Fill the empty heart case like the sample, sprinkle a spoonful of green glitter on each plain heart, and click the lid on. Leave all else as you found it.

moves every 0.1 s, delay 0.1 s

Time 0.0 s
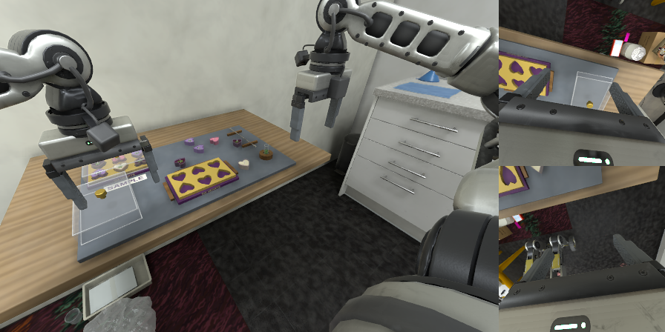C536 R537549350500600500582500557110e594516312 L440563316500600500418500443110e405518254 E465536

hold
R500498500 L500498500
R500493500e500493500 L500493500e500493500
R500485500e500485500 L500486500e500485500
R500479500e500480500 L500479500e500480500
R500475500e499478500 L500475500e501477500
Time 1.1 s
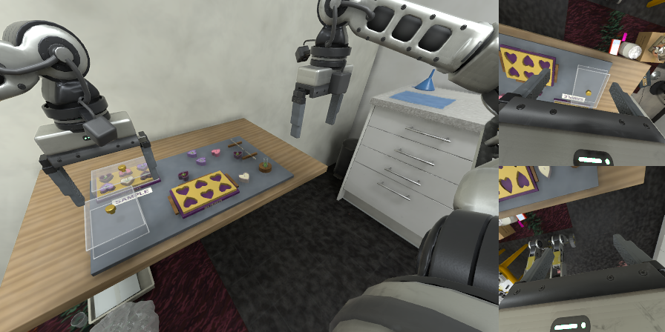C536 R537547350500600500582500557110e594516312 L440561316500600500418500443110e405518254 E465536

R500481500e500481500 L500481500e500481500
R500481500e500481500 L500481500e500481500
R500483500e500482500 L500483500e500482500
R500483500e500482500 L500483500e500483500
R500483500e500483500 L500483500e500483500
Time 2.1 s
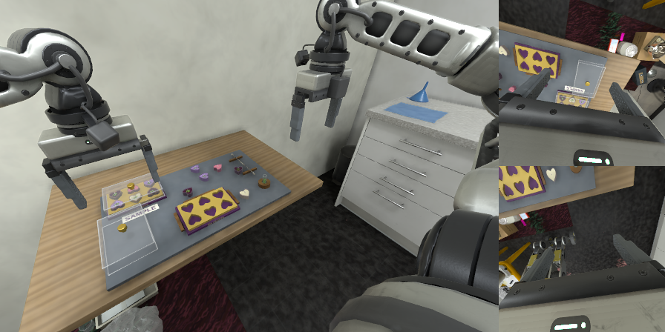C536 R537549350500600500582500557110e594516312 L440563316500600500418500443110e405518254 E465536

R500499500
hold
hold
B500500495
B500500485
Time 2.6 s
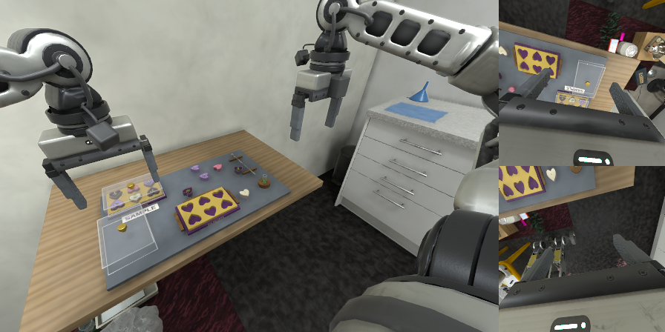C536 R537549350500600500582500557110e594515312 L440563316500600500418500443110e405518254 E465536

B500500473
R501500500 B500500462
R501500500 L501500501 B500500451
R501500500 B500500442
B500500434
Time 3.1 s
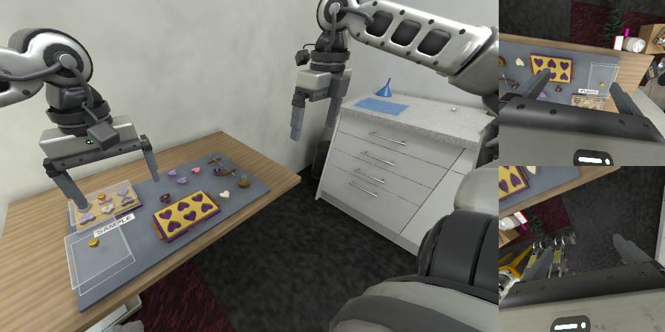C536 R537549350500600500582500557110e592516314 L440563317500600500418500443110e404518252 E465536

R501500500 B500500429
B500500425
L501499500 B500500424
B500500424
B500500426
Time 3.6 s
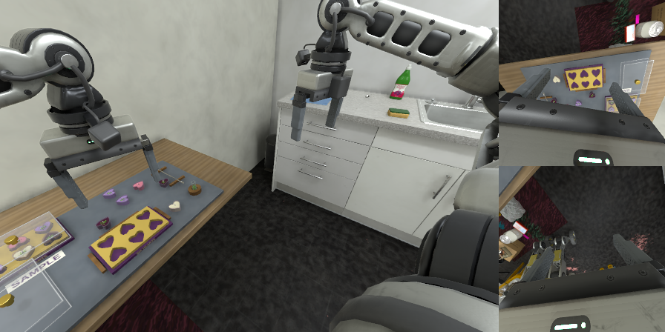C536 R537549350500600500582500557110e592516314 L440562317500600500418500443110e404518252 E465536

B500500431
B500500437
L499500500 B500500445
B500500454
L499500499 B500500465
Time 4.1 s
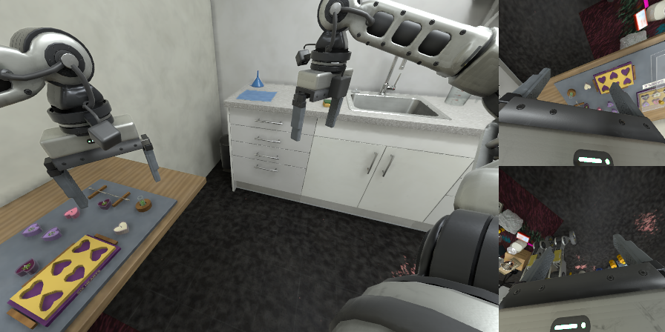C536 R537549350500600500582500557110e593516313 L440562317500600500418500443110e405518253 E465536

B500500477
R499500500 B500500489
R498500500 L499500500 B504500498
B513500501
B526500500
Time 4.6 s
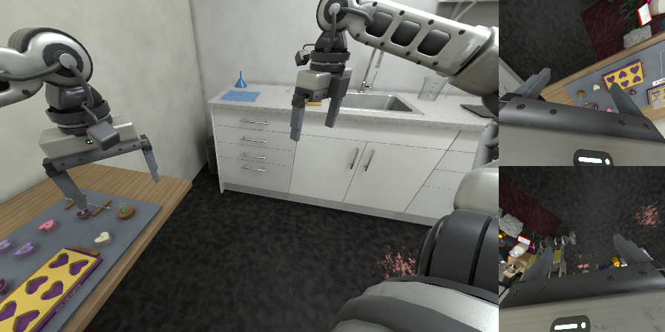C535 R537549350500600500582500557110e594516312 L440562317500600500418500443110e405518254 E465536

B538500500
B548500500
R499500501 B555500500
L499501500 B560500499
B563500499
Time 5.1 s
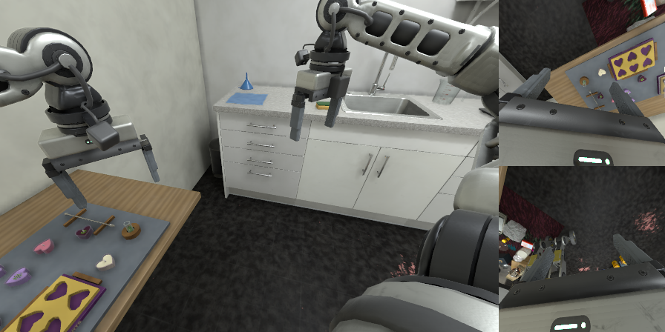C536 R537549350500600500582500557110e596515309 L440562316500600500418500443110e407518252 E465536

B564500500
B562500500
B558500500
B551500500
B542500500
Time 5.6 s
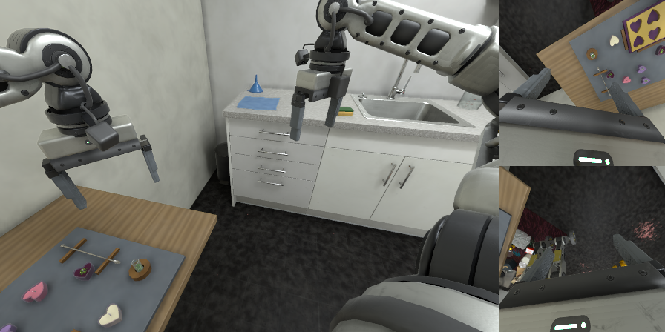C536 R537549350500600500582500557110e596515309 L440563316500600500418500443110e407518252 E465536

B532500500
B521500500
hold
B501500505
B500500516
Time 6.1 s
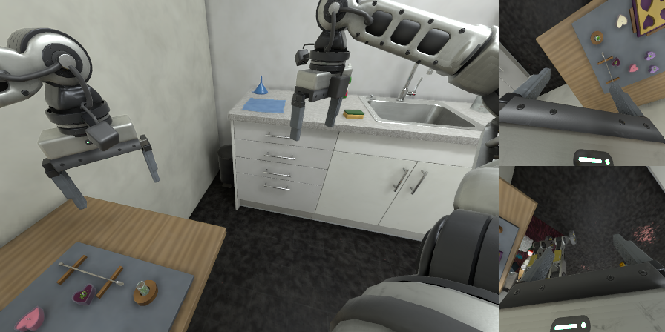C536 R537549350500600500582500557110e594515311 L440563316500600500418500443110e405518254 E465536

B501500529
B502500541
R499500500 B503500551
L499499499 B504500559
R498500500 B504500566
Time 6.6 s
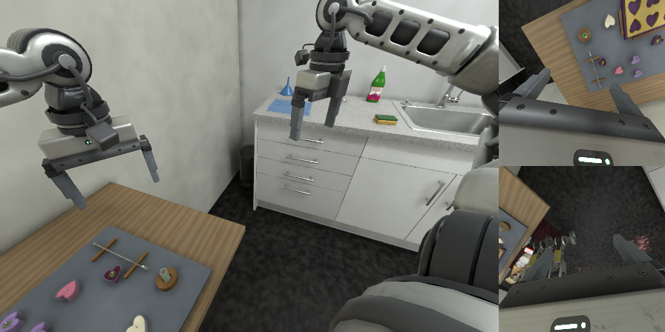C536 R537549350500600500582500557110e596515310 L440562316500600500418500443110e405518256 E465536

B504500572
B504500575
L500500499 B504500576
B504500575
B504501571
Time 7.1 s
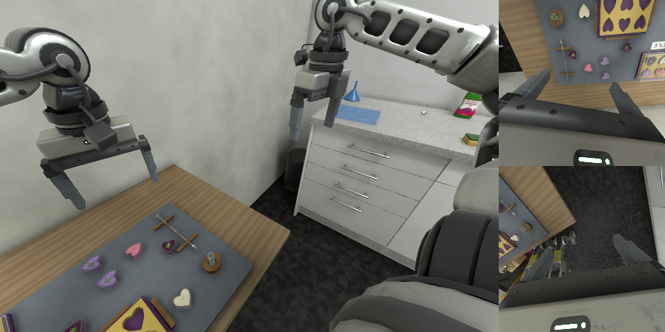C536 R536549350500600500582500557110e597515309 L440562316500600500418500443110e406518257 E465536

B504501566
B503500559
B502500549
R502500500 L501500501 B502500539
B501500527
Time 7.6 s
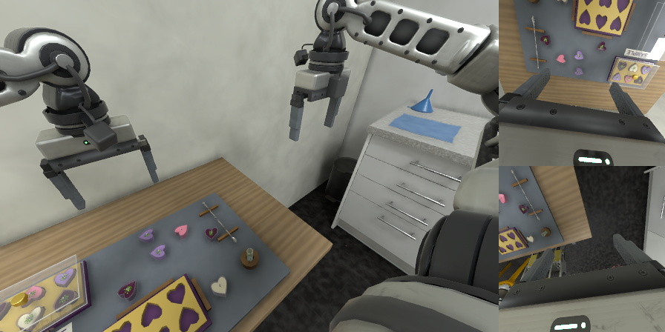C536 R537549350500600500582500557110e595515310 L440562316500600500418500443110e405518255 E465536

B501500515
R502500500 L502500500
hold
hold
hold
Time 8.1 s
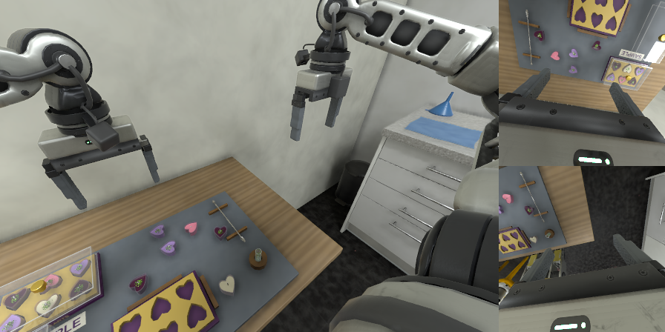C536 R537549350500600500582500557110e594516312 L440563316500600500418500443110e405518254 E465536

hold
E507504
E529519
E562539
E592558
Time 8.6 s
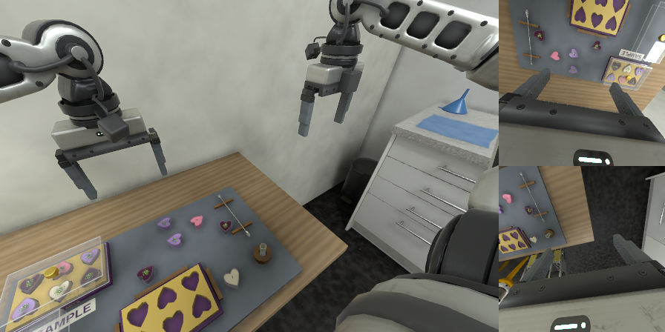C538 R545548348500600500586500551110e599515306 L446562320500600500414500449110e407517261 E468538

E608568
E604566
E581551
hold
hold
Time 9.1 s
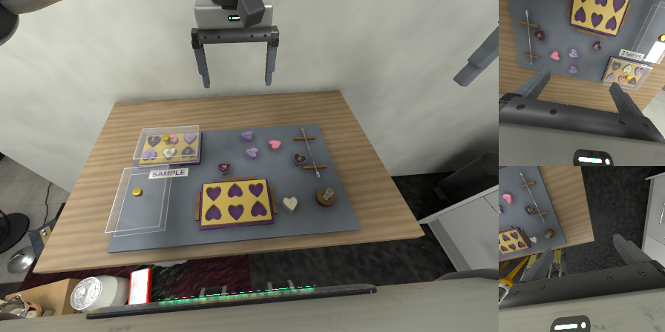C556 R598541314500600500600500503110e625508250 L498555338500600500400500497110e434511305 E497556

hold
hold
hold
hold
hold
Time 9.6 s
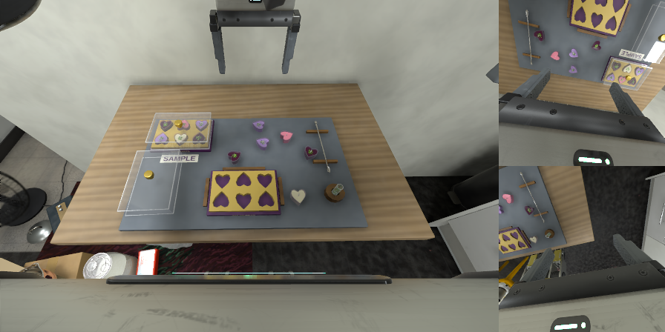C558 R601541310500600500600500498110e625508245 L503555339500600500400500502110e438510308 E500558

L502508500500498500460
L503517501500495500460
L506532502500491500460
L509544503500486500481
L510553504500484500500
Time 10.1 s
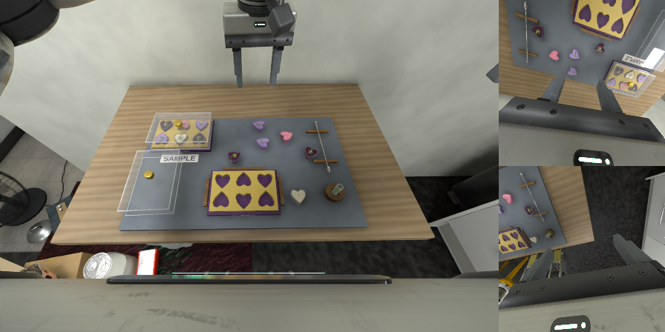C558 R601541310500600500600500498110e625508245 L505565339500600500400500491051e439514309 E500558

L511557504500483500500
L511558504500482500500
L510556504500483500500
L508550503501487500500
L505542502501492499500
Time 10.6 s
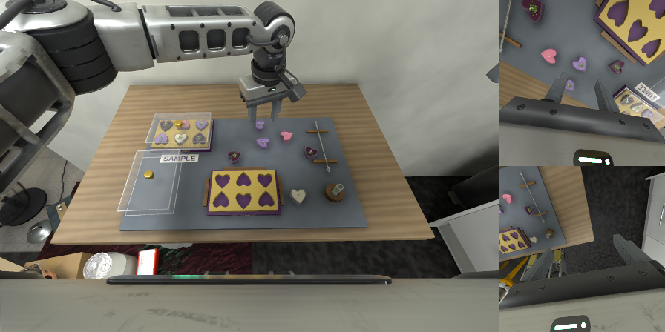C558 R601541310500600500600500498110e625508245 L510595341499600499408499461051e445529310 E500558

L503530501500496499500
L501520501500498500500
L500510500
L500503500
hold
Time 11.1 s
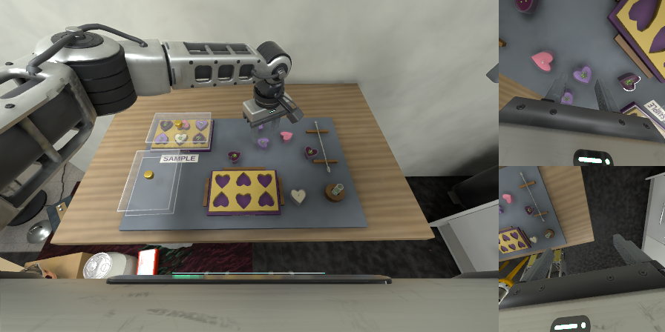C558 R601541310500600500600500498110e625508245 L511608341500600500411500455051e449537309 E500558

hold
L500502500500501500500
L500505500500502500500
L500510500500503500500
L500513500500503500500
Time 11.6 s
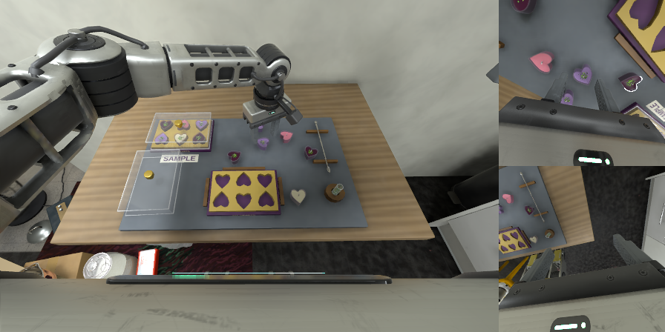C558 R601541310500600500600500498110e625508245 L511609342500600500410500457051e449538309 E500558

L500512500500502500500
L500508500500502499500
hold
L499501500500500500483
hold
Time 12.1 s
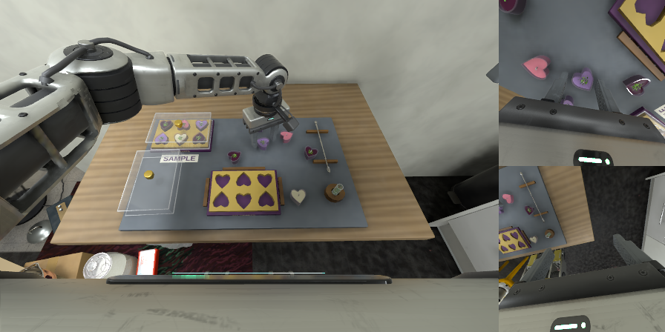C558 R601541310500600500600500498110e625508245 L511614342501600500408501460045e449541309 E500558

hold
hold
hold
hold
L500499500
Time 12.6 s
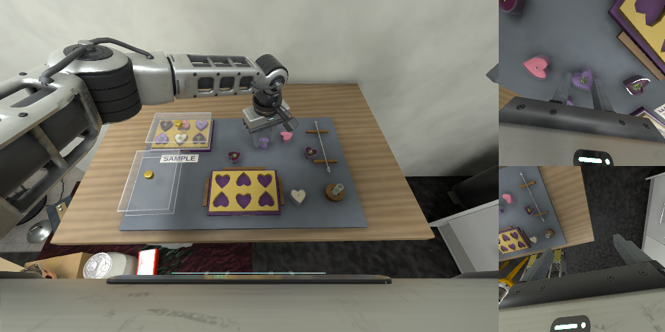C558 R601541310500600500600500498110e625508245 L511614342500600500408500460036e449541309 E500558

L500491499500501500500
L497483495500503500500
L489479481500514500500
L480480465500525500500
L472487453500533500500
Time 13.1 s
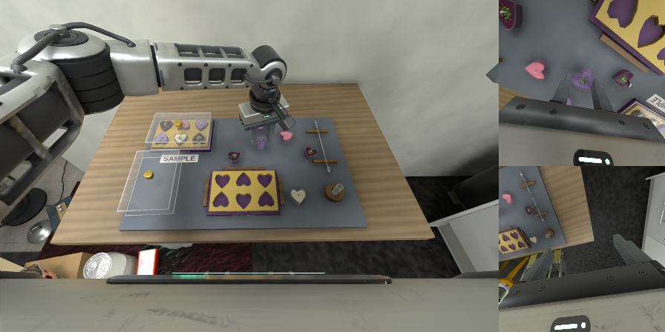C558 R601541310500600500600500498110e625508245 L508607336500600500404500474036e444537309 E500558

L468496446500538500500
L467500443499540500500
L468501443499540501500
L469501446500538501500
L472501450500535500500
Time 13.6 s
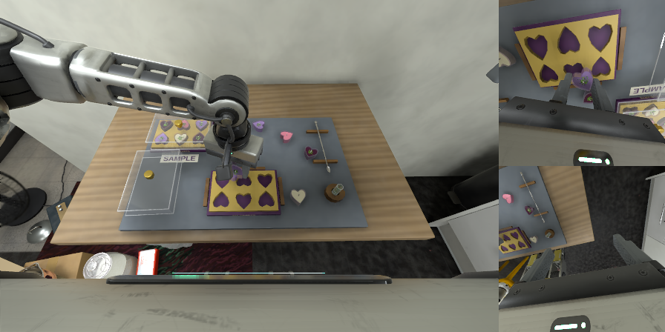C558 R601541310500600500600500498110e625508245 L490604307500600501410500543036e422532307 E500558

L480506465499525500500
L490511482499513501500
L496508493499505501500
L499503498
hold
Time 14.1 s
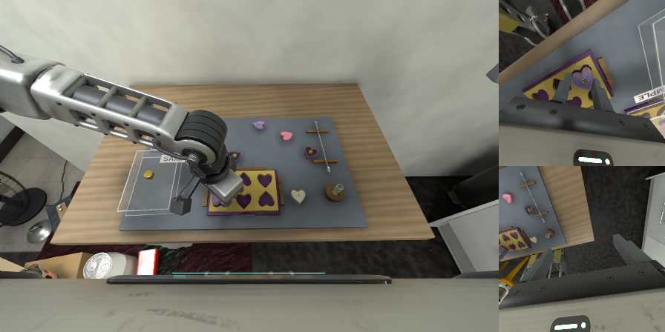C558 R601541310500600500600500498110e625508245 L483607294500600500427500569036e414533304 E500558

hold
L501503500
L501506500
L501508500e502502501
L500509500500501500500e502501501
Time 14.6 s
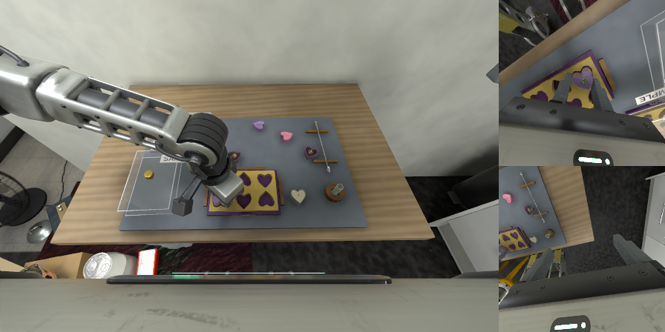C558 R601541310500600500600500498110e625508245 L483609295500600500427500569036e414534304 E500558

L500506500
hold
hold
R494506502500499500460 L500500500500500500510
R486515505500498500460e500505507
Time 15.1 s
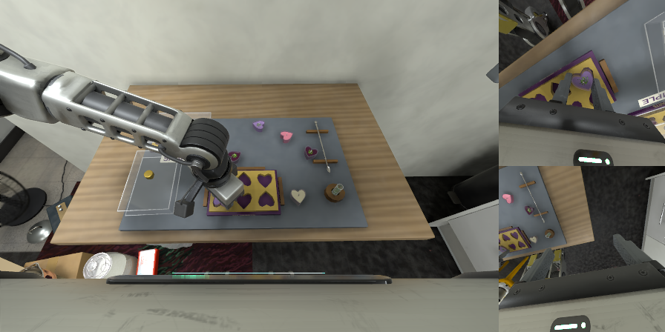C558 R601541310500600500600500498110e625508245 L483611295500600500428500569036e415534305 E500558

R475527509500497500460e498505514
R466537513500496500470e495500520 L500499500
R459542515500495500500e493498525 L500492500
R457544515500495500500e490499531 L499483500
R456546515500495500500e487501535 L499467501500499500500
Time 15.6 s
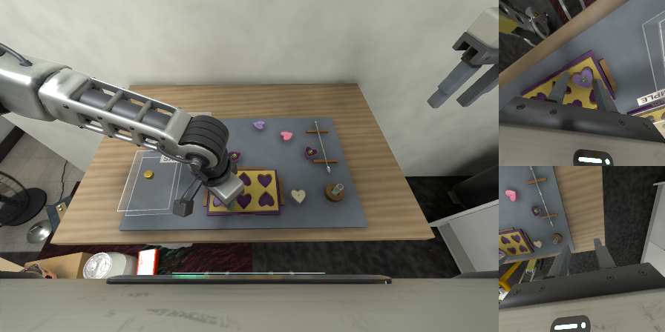C558 R584559316501600500600499506044e623508254 L483609294500600500428500569046e415533305 E500558

R456546516501495501500 L498454501499496499500
R456545517501495501500 L491454503496485499500
R456545516501494500500 L482462505493472498500
R456546516501494500500 L476476507490462497500
R458545516500495501500 L473488508489456496500
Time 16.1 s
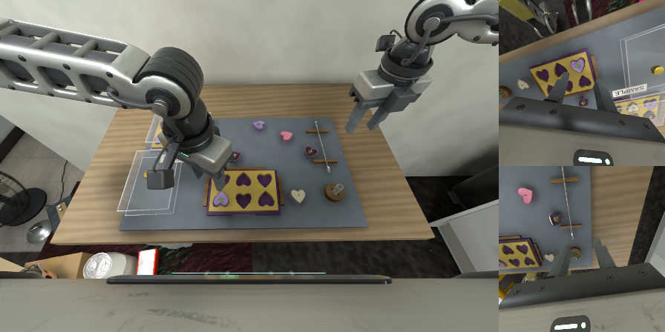C558 R561584325501600500599499516044e613509276 L478587296504600494411506545046e406522301 E500558

R465543514500496501500e468513535 L472496510489453496500e463502469
R473540511501497500500 L472499510489453497500
R485532507 L472500510488454497500
R495524503501499500500 L473500510488454496500
R500512501 L473499511489454496500
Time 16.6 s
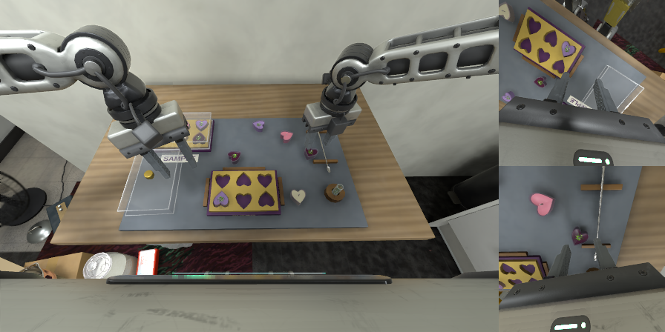C558 R546605331500600500598500521044e598517293 L463586302522596482410513458046e387524284 E500558

R500504500 L473499512489454497500
L472500512489454497500e481501466
L474501512490457497500e484500468
L481506508493469498500e490502478
L490510505496483499500e495502490
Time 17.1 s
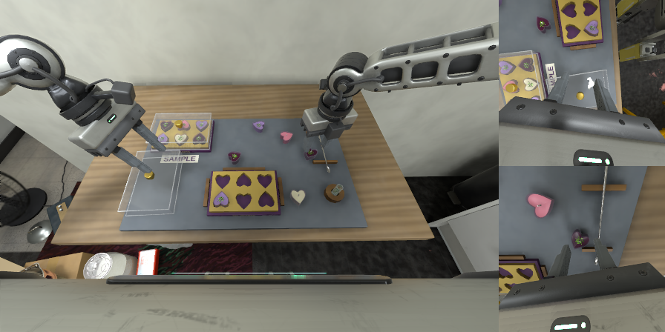C558 R546607331500600500598500522044e598518294 L448586308540591490472502404046e375526266 E500558

L496507503498493500500
hold
hold
hold
R500502500
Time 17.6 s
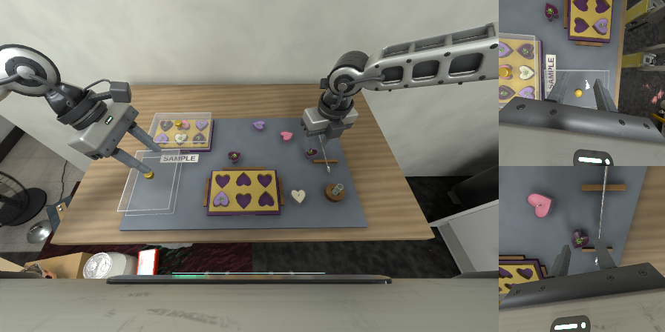C558 R546607331500600500598500522044e598518293 L446588309541591492482499402046e374526263 E500558

R500506500500501500500
R499511500
R499513499500501501500
R499511499
R500507500500501500500
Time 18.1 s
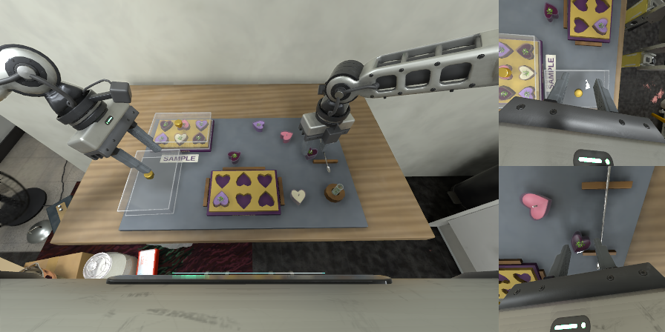C558 R546611331500600500598500520044e597520294 L447588309541591492482499402046e374526263 E500558

R499504500
R499501500500501500491
R500500500
hold
hold
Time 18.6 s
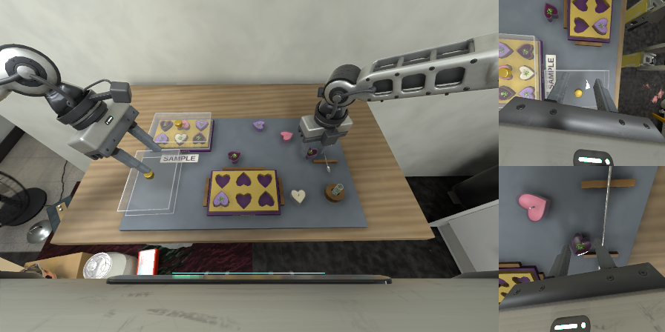C558 R545613331500600500598500519044e597522295 L447588309541591492482499402046e374526263 E500558

hold
hold
hold
hold
R500499500
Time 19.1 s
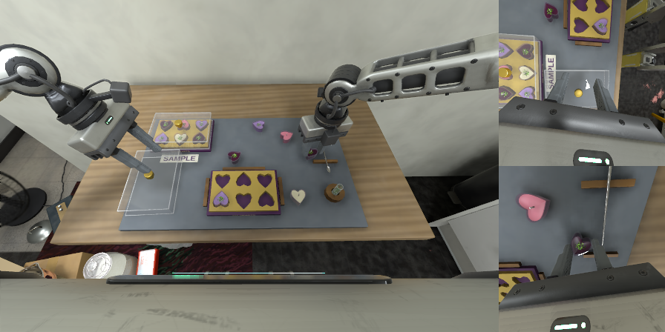C558 R546613331500600500598500519036e597522295 L447588309541591492482499402046e374526263 E500558

R499492500
R496484499500499500500
R481479493500495500500
R464479487500490500500
R451487482500487500500e470490516
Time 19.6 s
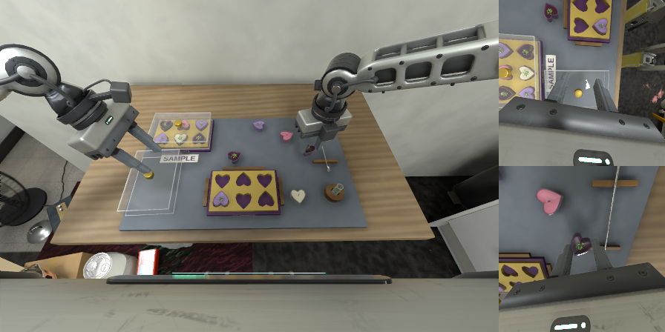C558 R540606329499600500597500524036e596519295 L446588309541591492482499402046e373526263 E500558

R444495479499486500500
R442499479499485500500
R441500479500485500500
R441500479500485500500
R442500478500485500500
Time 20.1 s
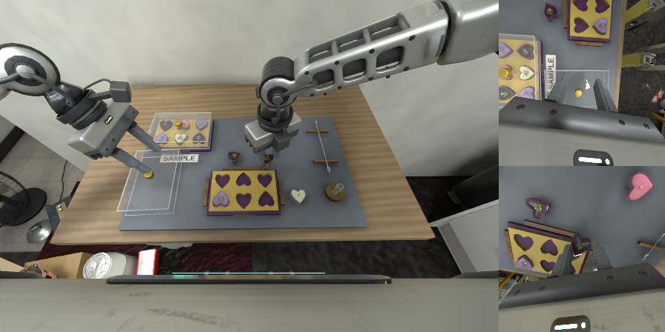C558 R509603318500600500587500550036e575517304 L447588309541591492482499402046e373526263 E500558

R444500480500486501500e449502506
R449501482500488501500e452503502
R466506488500491500500e467507500
R483510493500495500500e483509500
R494507498
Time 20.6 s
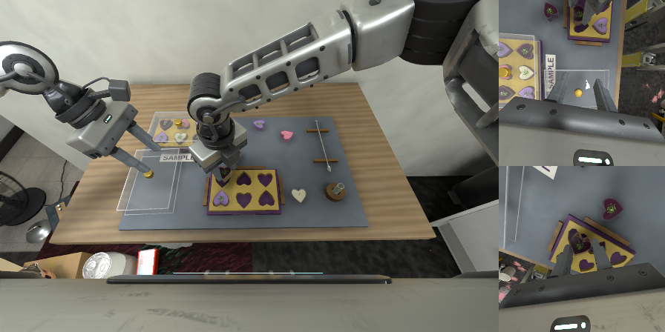C558 R484604309501600499574500567036e551519308 L447587309541591492482499402046e374526263 E500558

R499503500
hold
hold
hold
hold
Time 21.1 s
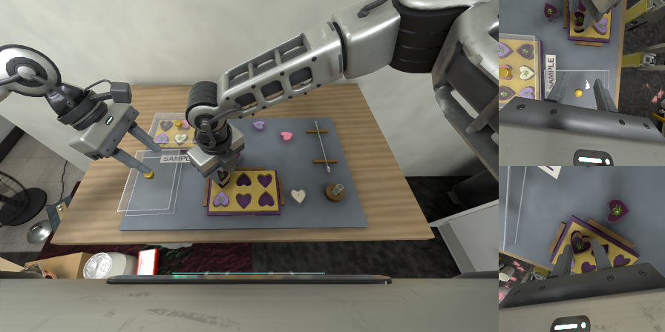C558 R483607309500600500573500568036e549521308 L447588309541591492482499402046e374526263 E500558

R499501500500501500500
R499503499500502500500
R499504499
R499505499
R500507500
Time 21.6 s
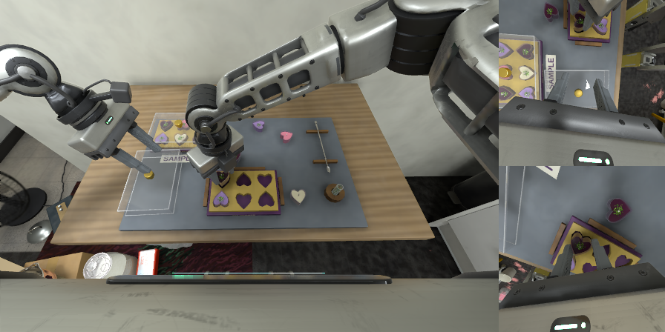C558 R483608309500600500575500567036e548522308 L447588309541591492482499402046e374526263 E500558

R500508500
R500506500
hold
hold
R501500500500500500510
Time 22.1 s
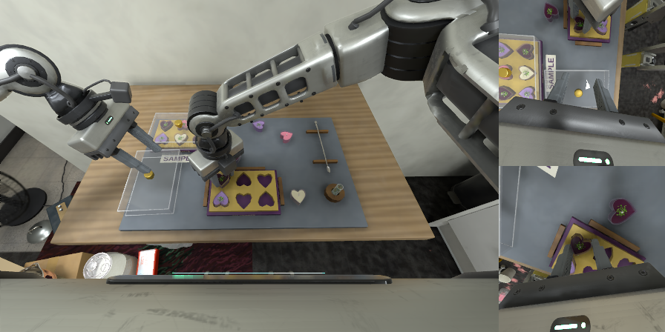C558 R483610309500600500575500567036e548524308 L447588309541591492482499402046e374526263 E500558

hold
hold
hold
hold
hold
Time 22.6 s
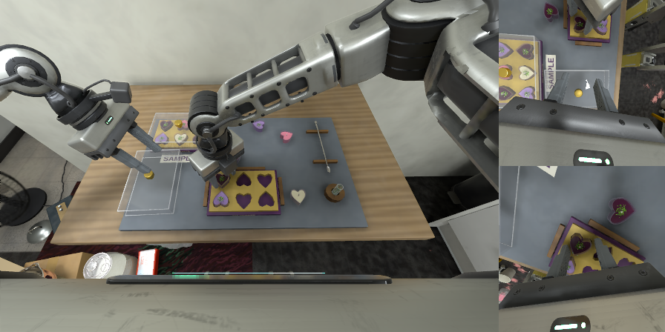C558 R483610309500600500575500567046e548524308 L447588309541591492482499402046e374526263 E500558

R500499500
R500492501500501500500
R502485505500505500505
R509484518500519500500
R516487532500534500500
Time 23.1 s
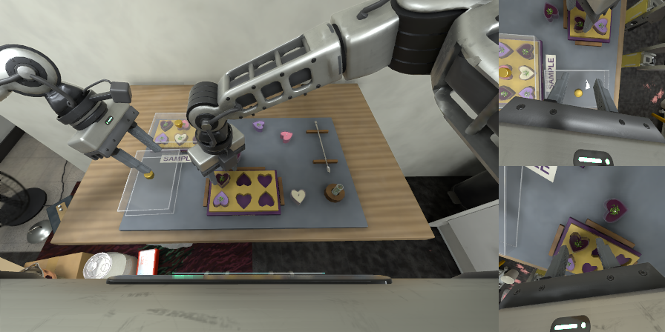C558 R484606311500600500579500561051e549522308 L447588309541591492482499402046e374526263 E500558

R520492541500544500500
R522497544500547500500
R523500545500548500500
R523501545500548500500
R523500545501548500500
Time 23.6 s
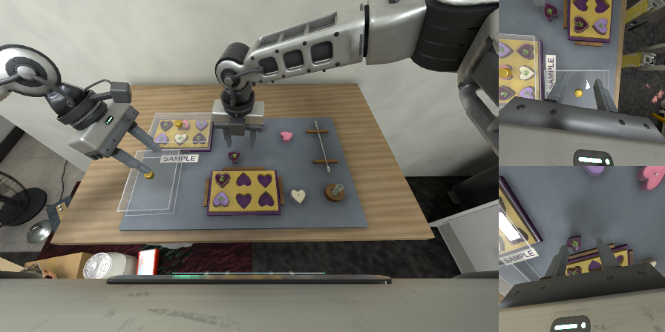C558 R496603333500600499598500481051e557521308 L447588309541591492482499402046e374526263 E500558

R522500545501548500500e499501500
R522501544500548500500e496505500
R520502541501544500500
R513508527501529500500
R506512513501513500500
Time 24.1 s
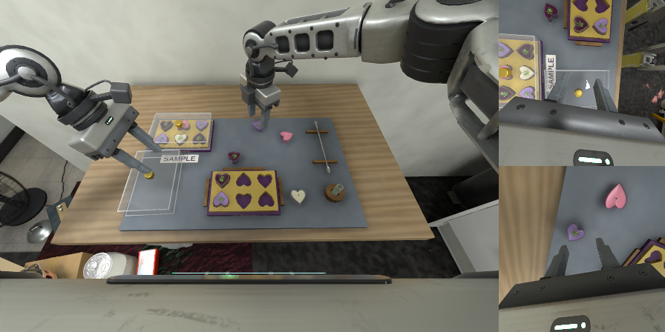C558 R508605356500600500550500413051e557525308 L447588309541591492482499402046e373526263 E500558

R501509504500504500500
R500503501
hold
hold
R500503500
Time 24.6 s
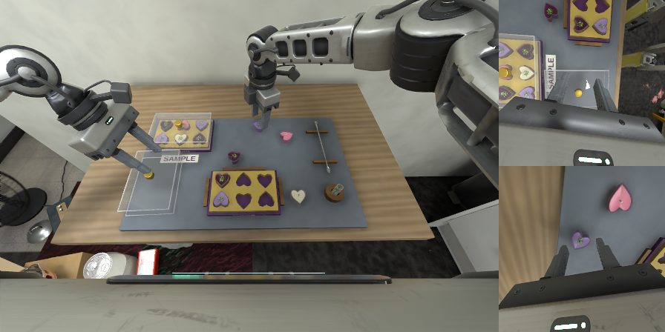C558 R508608358500600500544500410051e555528308 L447588309541591492482499402046e374526263 E500558

R499506501
R498511500500501500500
R498513500
R499512500
R500508500
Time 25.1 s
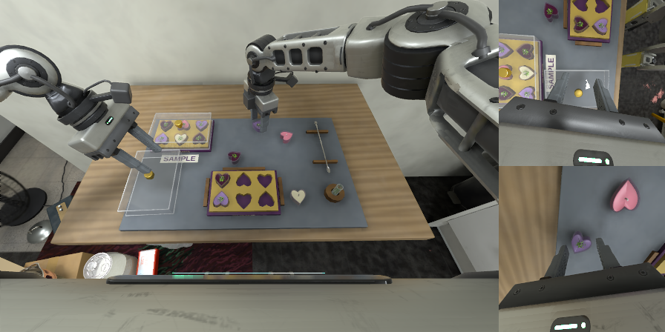C558 R508613358499600500543500410051e553531308 L447588309541591492482499402046e374526263 E500558

R500503501501500500500
R499501500501500500483
R500500500
hold
hold
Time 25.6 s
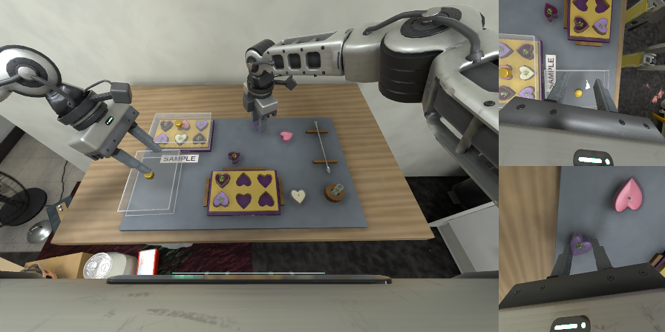C558 R508614358500600501543501410037e553532308 L447588309541591492482499402046e374526263 E500558

hold
hold
R500499500
R500492499
R500484496500496500500
